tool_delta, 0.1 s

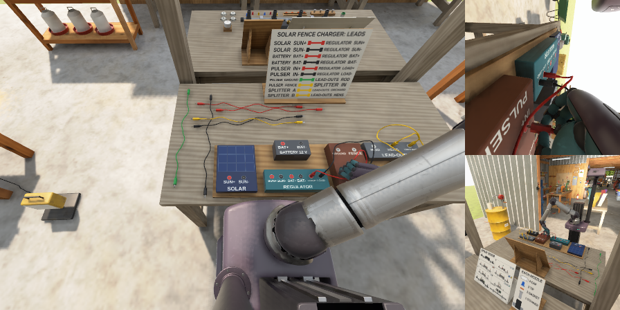R 456 710 326, -15 61 78, -99 -3 -17, 0, tips 15 37 106, 19 57 108, 6 45 63, -10 43 55, -22 42 51. Base. Head 0 62. Camera 1643, 0 88 47, 100 0 0

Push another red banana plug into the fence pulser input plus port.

R505498502500501500500t506524483i505476482m500500500r500499501l501499501 B500500500
